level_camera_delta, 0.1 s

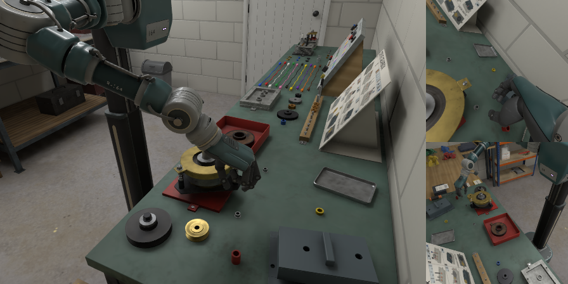R 44 419 520, 1 100 0, 100 -1 -2, 25, tips 15 27 125, 23 66 126, 6 66 125, -10 41 66, -22 39 60. Base. Camera 534, -1 51 86, 100 2 0

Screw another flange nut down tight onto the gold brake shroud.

R501528500500474499501t500500500i500501500m500501500r500500500l500500500 B500500500
